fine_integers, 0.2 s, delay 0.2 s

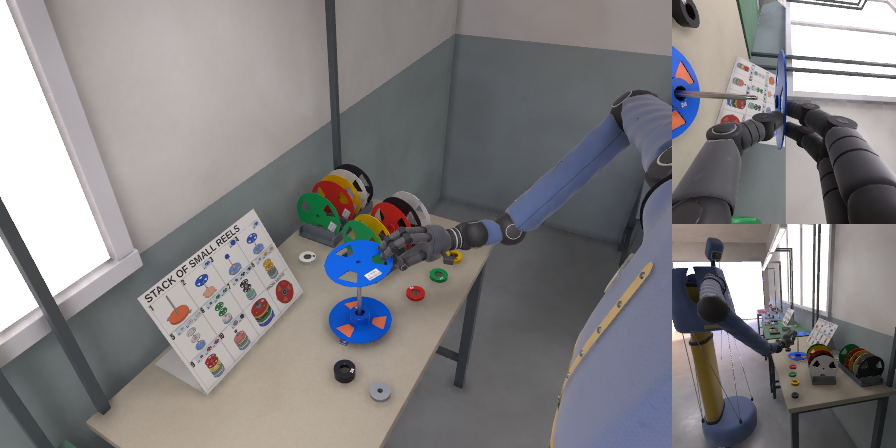R 646 -294 225, 64 77 5, -4 -3 100, 0, tips 0 -11 175, 15 8 177, -15 8 177. Base. Camera 208 611 1040, 45 -68 -58, -85 -52 -4
64649,-29368,22538,6306,17690,18531,0,0,-1057,17522,1517,780,17741,-1517,774,17731,0,0,0

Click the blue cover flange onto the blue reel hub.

64214,-28979,20237,6334,17422,18768,0,0,1543,15980,1517,-1356,16636,-1517,-1244,16637,0,2,6
